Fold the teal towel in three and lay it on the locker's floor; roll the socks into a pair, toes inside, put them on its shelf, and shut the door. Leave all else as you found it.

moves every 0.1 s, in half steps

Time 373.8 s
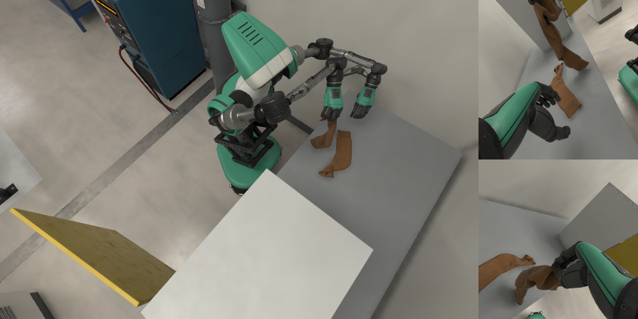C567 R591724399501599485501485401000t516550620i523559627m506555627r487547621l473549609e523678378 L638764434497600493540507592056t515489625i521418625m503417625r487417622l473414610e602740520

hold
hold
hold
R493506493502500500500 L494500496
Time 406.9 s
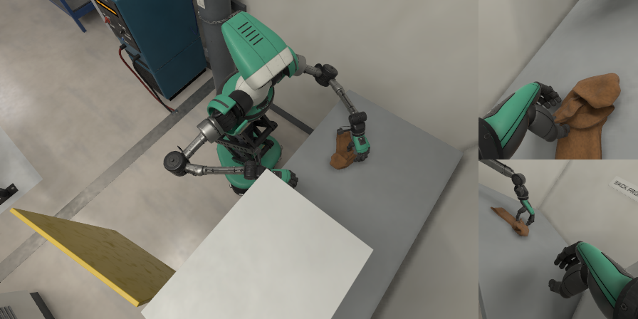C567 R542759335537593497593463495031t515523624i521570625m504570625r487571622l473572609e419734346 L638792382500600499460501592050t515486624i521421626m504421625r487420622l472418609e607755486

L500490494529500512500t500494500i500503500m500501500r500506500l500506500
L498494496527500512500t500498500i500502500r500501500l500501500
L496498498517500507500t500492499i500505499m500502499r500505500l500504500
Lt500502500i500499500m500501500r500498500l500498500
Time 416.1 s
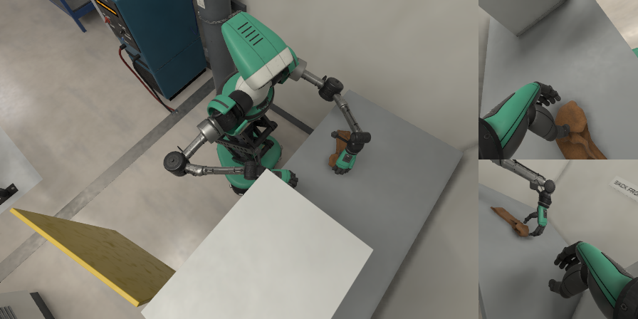C567 R542759335537593497593463495031t515523624i521570625m504570625r487571622l473572609e419734346 L613783367514594531540466585056t515486625i521416626m504414625r487412622l472411609e604744453

L502548502t500507500
L503544508
L503532510
L500520506
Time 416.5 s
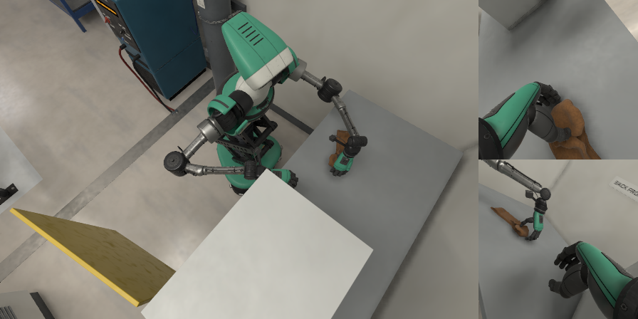C567 R542759335537593497593463495031t515523624i521570625m504570625r487571622l473572609e419734346 L613792369515593533540464584064t515492625i521413625m504413625r487412622l472411609e604747453

L500510502
L500504502
hold
R500500500
Lt500498500i500503500m500503500r500502500l500503500
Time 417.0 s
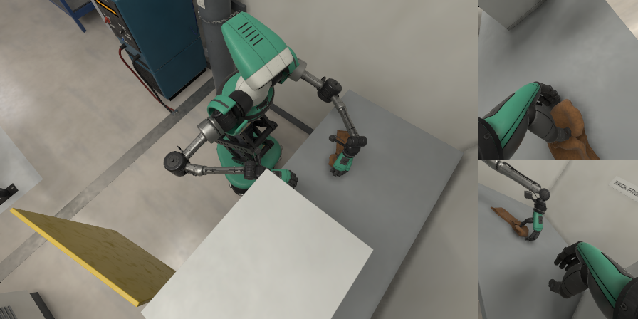C567 R542759335537593497593463495031t515523624i521570625m504570625r487571622l473572609e419734346 L613793369515594532540465584064t515493625i521414625m504413625r487412622l472411609e604747454

L502502502t500491500i500505500r500507500l500506500
L502504504t501478498i500511500m500506500
L502504504t502465493i500518498m500510499r500506500l500505500
L502502504t503464489i499522496m500514498r500507500l500507500
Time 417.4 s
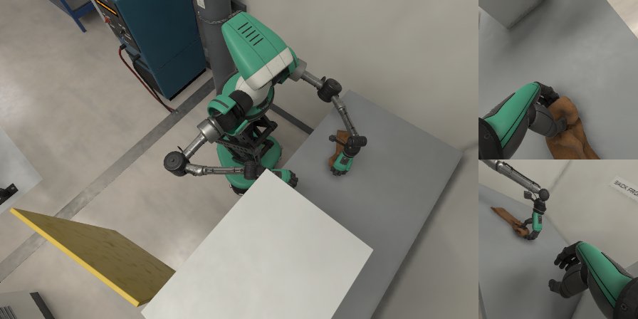C567 R542759335537593497593463495031t515523624i521570625m504570625r487571622l473572609e419734346 L614793369515593533540464584024t516465621i521430624m504423625r487420622l472418609e604748454

Lt502480493m500513498r500511500l500511500
L502502502t500496499i500507499r500511500l500510500
L502502502t499506503i500501500m500502500r500505500l500504500
L502502504t498515505i501496501m500498501r500499500l500499500
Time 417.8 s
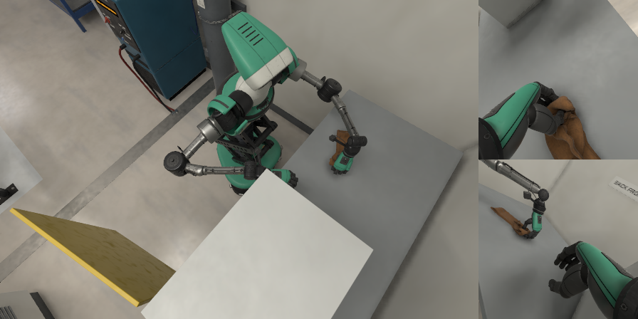C567 R542759335537593497593463495031t515523624i521570625m504570625r487571622l473572609e419734346 L614794370515593533540464584010t517459619i520436623m504432624r487431622l472428609e604748454

L502502504t498521506i500492502m500496502r500496500l500497500
Lt499516504i500495502m500499501r500500499l501500500
L502502502t500510502l500501500
L502502504t500500501i500502500m500502500r500503500l500503500
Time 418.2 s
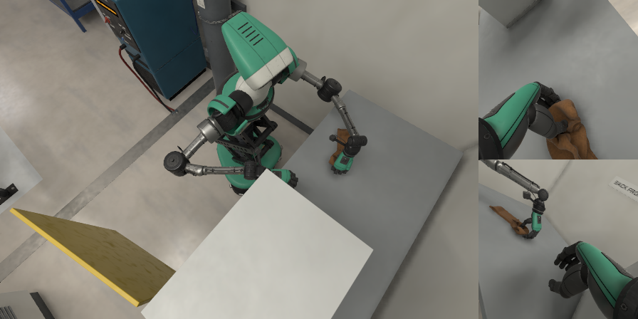C567 R542759335537593497593463495031t515523624i521570625m504570625r487571622l473572609e419734346 L614794370515593532540464584032t515477624i521431625m504430625r487430621l473428609e604748455

Lt500492499i500503499r500505500l500506500
L502502504t502474492i500511497m500505498r500505500
L502502504t504461483i500520494m500510497r500504500l500504500
L502502504t505463480i499520493m501511496r500503500l500502500
